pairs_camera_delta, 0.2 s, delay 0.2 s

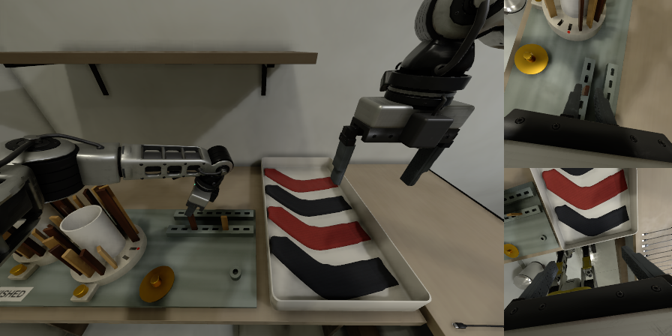R 203 14 281, 0 82 58, 100 1 -2, 110. L -192 127 525, -53 69 49, 0 -58 82, 22. Base. Camera 549, 0 -82 -58

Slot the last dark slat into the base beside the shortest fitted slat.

R: position x=+0 y=+0 z=+0 | L: position x=+0 y=+8 z=+6 rotation rx=+0.1 ry=+0.2 rz=-0.1 | base forward=+0 left=+0 turn_left=+0.0
